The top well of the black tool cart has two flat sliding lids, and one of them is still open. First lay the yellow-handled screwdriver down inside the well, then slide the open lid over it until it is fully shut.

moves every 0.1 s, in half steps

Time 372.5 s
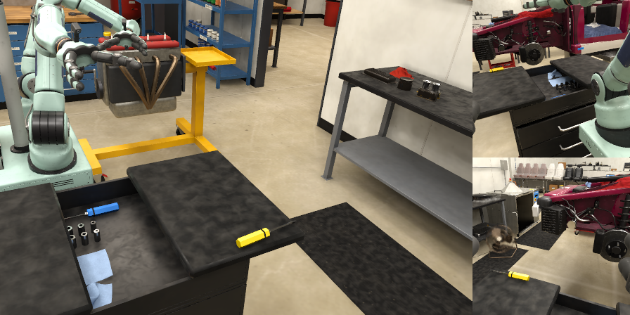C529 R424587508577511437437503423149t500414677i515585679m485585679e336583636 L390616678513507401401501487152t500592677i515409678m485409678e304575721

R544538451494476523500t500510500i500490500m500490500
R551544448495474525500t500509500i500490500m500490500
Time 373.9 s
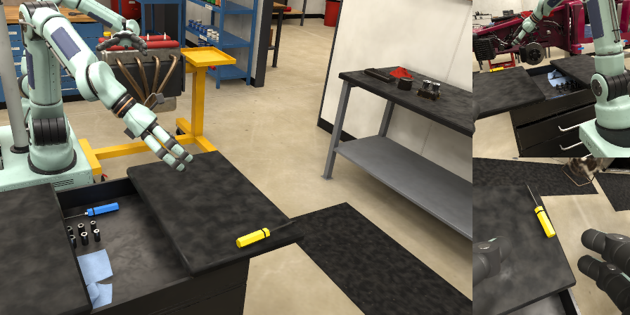C529 R479631479576564489511470405068t500449677i515539678m485539678e365566553 L390616678514507401401501486152t500592677i515409678m485409678e304575721

R586560480494480522500t500510500i500495500m500495500
R584558482494480520500t500511500
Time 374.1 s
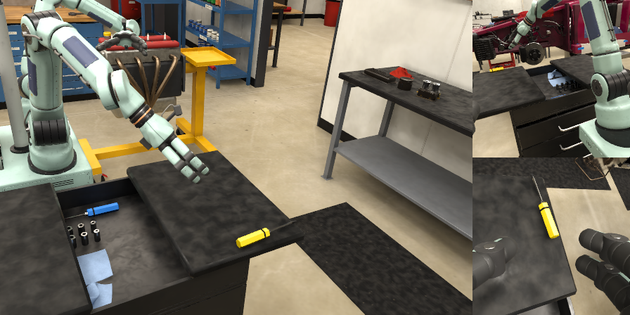C529 R488637476571570493521469407060t500455677i515537678m485537678e371571542 L390616678514507401401501486152t500592677i515409678m485409678e304575721

R583558484494480520500t500502500
R581558485496482519500t500501500i500499500m500499500
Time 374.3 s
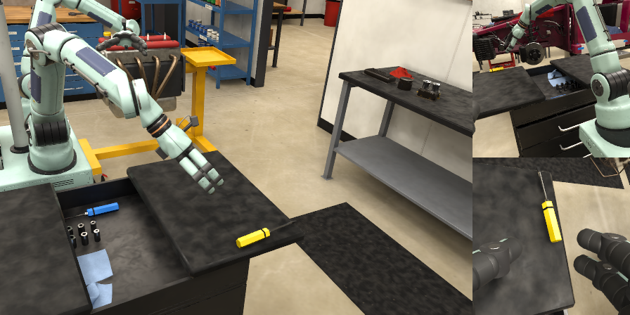C529 R496644475566575497530470410056t500458677i515536678m485536678e378577532 L390616678514507401401501486152t500592677i515409678m485409678e304575721

R579556489496482519500t500502500
R575552490495484517500t500505500
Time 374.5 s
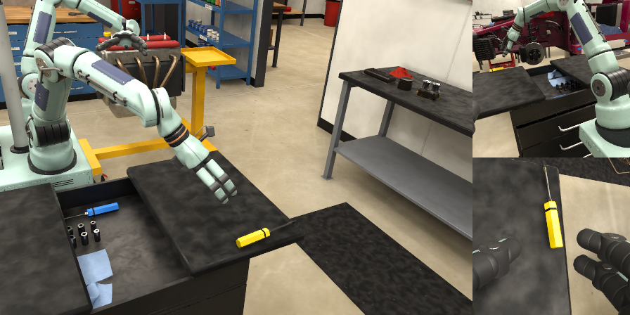C529 R502649474562578500537471412056t500458677i515536678m485536678e386585524 L390616678514507401401501486152t500592677i515409678m485409678e304575721

R568546491495486515500t500505500
R560542493496488513500t500511497i500491498m500491498
